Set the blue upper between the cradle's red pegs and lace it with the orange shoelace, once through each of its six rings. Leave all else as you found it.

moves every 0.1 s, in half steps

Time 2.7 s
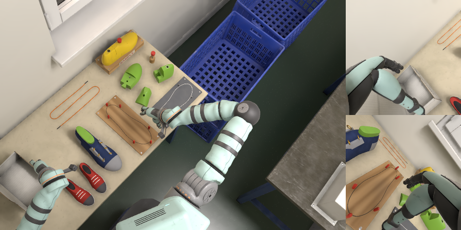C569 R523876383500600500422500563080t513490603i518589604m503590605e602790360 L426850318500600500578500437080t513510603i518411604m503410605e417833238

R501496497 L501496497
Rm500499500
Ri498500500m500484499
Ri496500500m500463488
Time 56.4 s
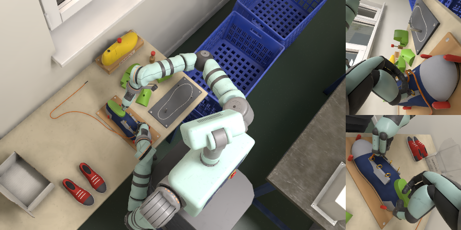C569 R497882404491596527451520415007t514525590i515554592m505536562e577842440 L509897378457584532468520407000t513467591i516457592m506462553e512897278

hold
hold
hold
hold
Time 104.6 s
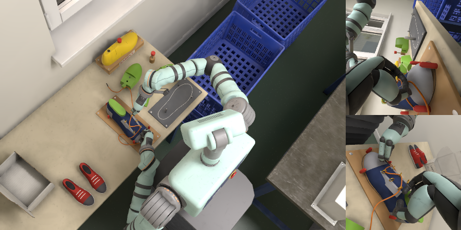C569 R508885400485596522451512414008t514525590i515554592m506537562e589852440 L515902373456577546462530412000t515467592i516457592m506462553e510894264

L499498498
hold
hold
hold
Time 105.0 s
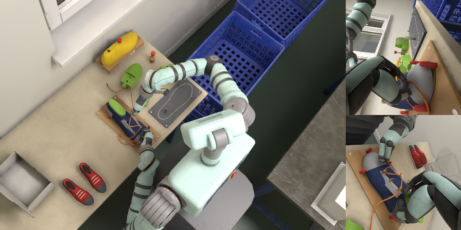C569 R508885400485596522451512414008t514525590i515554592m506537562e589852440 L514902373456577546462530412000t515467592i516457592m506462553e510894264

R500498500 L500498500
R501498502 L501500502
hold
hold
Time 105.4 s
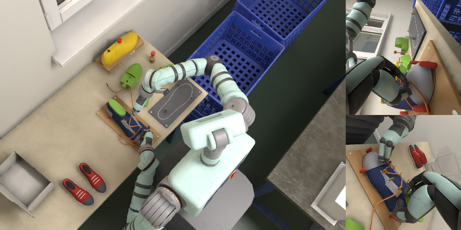C569 R508885400485596522451512414008t514525590i515554592m506537562e589852440 L514903374456577546462530412000t515467592i516457592m506462553e510894265

hold
L495498496499492494500
L490498494498486488500
L490496494495486487500
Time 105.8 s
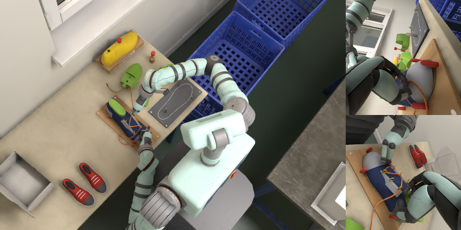C569 R508885400485596522451512414008t514525590i515554592m506537562e589852440 L513903373458581542470531410000t515467592i516457592m506462553e512895265

L490498494495486487500
hold
hold
hold
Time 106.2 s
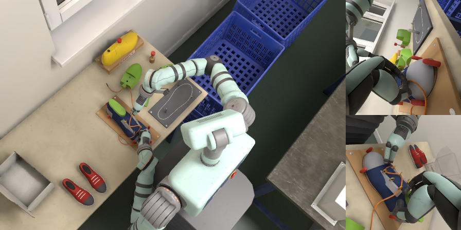C569 R508885400485596522451512414008t514525590i515554592m506537562e589852440 L512903372460583538476531408000t515467592i516457592m506462553e515895265

R492496493499500498500 L500496500503494501500
R480496488496498497500 L500496500505488502500
R473500487495496498500e470512486 L496496502505488502500
R470506486493498499500 L493496504505492502500
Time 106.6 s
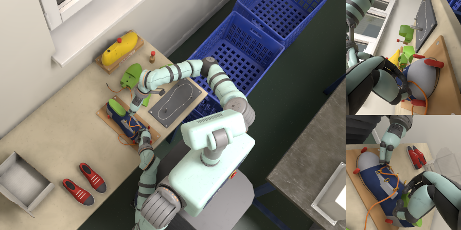C569 R503885398486597518453510412008t514525590i515554592m506537562e585852438 L511902373456582538482534408000t515467592i516457592m506462553e519896265

R478506489495498498500 L491494505503496505500
R488504495 L491492505503498510500
L494494505503500519500
R501498497 L496494505502504526500
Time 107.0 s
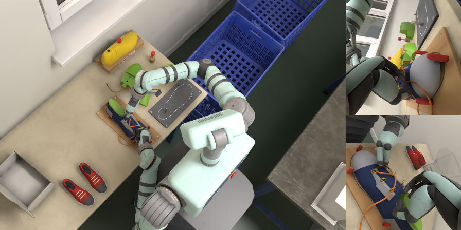C569 R501887397487598516454509412008t514525590i515554592m506537562e582854436 L509901374448576539479533408000t515467592i516457592m506462553e520896266

L496494505503506528500
L493494504502506526500
L495494503501506520500
L496494502500504513500
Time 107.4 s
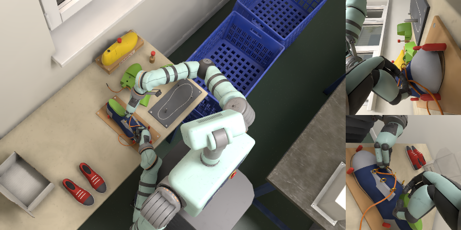C569 R501887397487598516454509412008t514525590i515554592m506537562e582854436 L507900375438566543470530409000t515467592i516457592m506462553e517896266

L500496500499502507500
hold
L501498497
hold
R501498497
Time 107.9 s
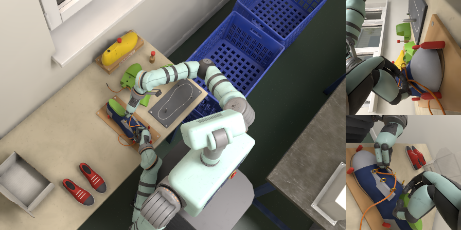C569 R501887397487598516453509412008t514525590i515554592m506537562e582854436 L507900375436564543469529410000t515467592i516457592m506462553e516896266

R502500486
R505502470500496500500
R505506454500494500500
R506510443500492500500
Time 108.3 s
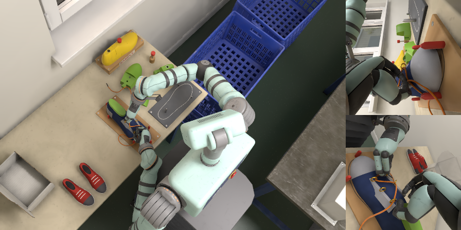C569 R502888389486598516456509411008t514525590i515554592m506537562e580855435 L507900375436564543469529410000t515467592i516457592m506462553e516896266

R507512440500492500500
R508512442497492499500
R509516452497494499500
R509520466500494500500
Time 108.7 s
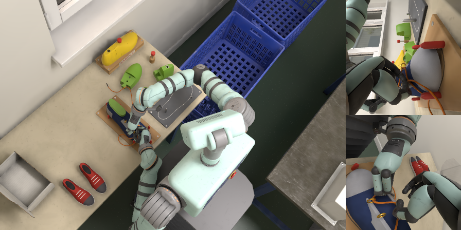C569 R503892378486598515461508408008t514525590i515554592m506537562e577859431 L507900375436564543469529410000t515467592i516457592m506462553e516896266

R510522481
R507522492500498500500
R503518496
R500514500
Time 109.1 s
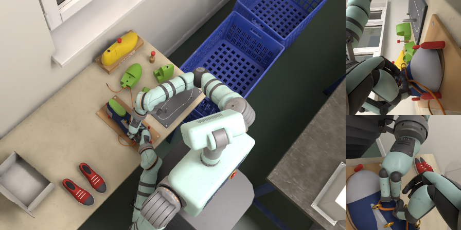C569 R504897376486598514463508408008t514525590i515554592m506537562e578862430 L507900375436564543469529410000t515467592i516457592m506462553e516896266

R500510500
R500506500
R500502500
hold
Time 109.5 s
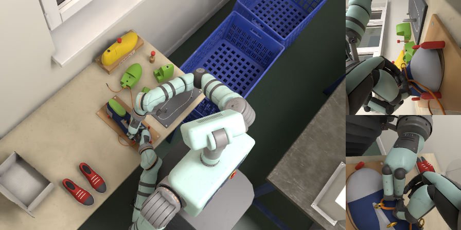C569 R504899377486598514463508408008t514525590i515554592m506537562e578863429 L507900375436564543469529410000t515467592i516457592m506462553e516896266

R502498499
hold
Rt500502500i500497500
Rt500504500i500495500
hold
Ri500495500
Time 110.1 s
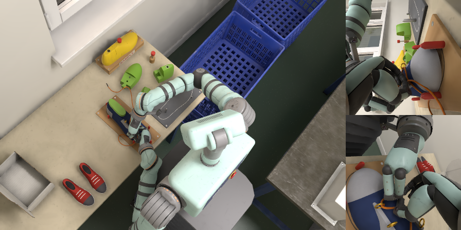C569 R504899377486598514463508408002t514528590i515550592m506537562e578863429 L507900375436564543469529410000t515467592i516457592m506462553e516896266

Ri500495500
Rt500502500i500495500
Rt500503500i501495499
Rt500504500i501495499
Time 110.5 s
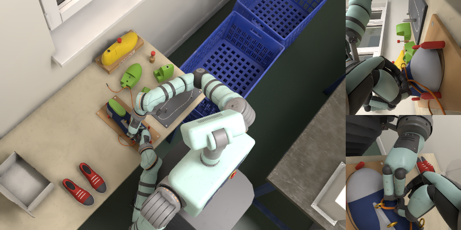C569 R504899377486598514463508408000t514531590i516544592m506537562e578863429 L507900375436564543469529410000t515467592i516457592m506462553e516896266

Rt500504500i501495499
Rt500501499i500498499
Rt501505497i501494496m500500499
Rt502509495i502491494m500500497
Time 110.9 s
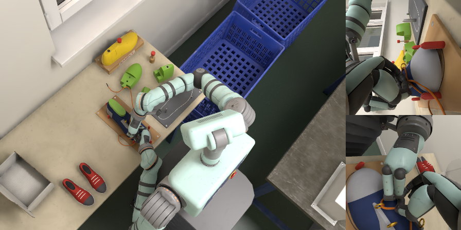C569 R504899377486598514463508408000t514532590i516543592m506537561e578863429 L507900375436564543469529410000t515467592i516457592m506462553e516896266

Rt502510495i502490494
Rt502511494i503489493m500500497
Rt502515491i503486490m500500497 Lt501495496i501504496m500500502
Lt500501498i500497499m499500505
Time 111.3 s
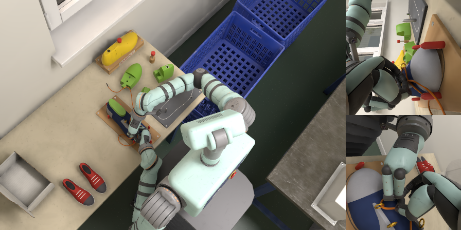C569 R504899377486598514462508408000t514532591i516543592m506537557e578863429 L507900376436564543469529410000t515467591i516456592m506463554e516896266

Rt503516490i504485489m500500497 Lt500505499i499493500m499501509
Lt500506500i499492500
Rm500500498 Li499493500
Rm500500498 Li500497500m500500502
